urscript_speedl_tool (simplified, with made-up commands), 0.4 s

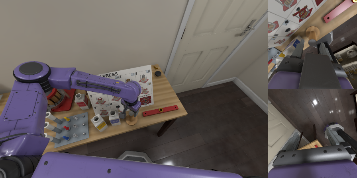R 706 373 260, 0 100 0, -15 0 -99, 94. L -16 585 260, -1 100 0, 82 1 -57, 56. Base. Head 6 54. Camera 727, 0 81 58, 100 0 0

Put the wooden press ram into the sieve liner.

right: speedl(in_tool([0.000, 0.000, 0.000, 0.00, 0.00, 0.00]), a=5)
right: rq_move(0)
left: speedl(in_tool([-0.005, 0.003, 0.036, -0.01, 0.01, 0.00]), a=5)
left: rq_move(103)
set_base([0.000, 0.000, 0.000])
set_head([0.00, 0.00])
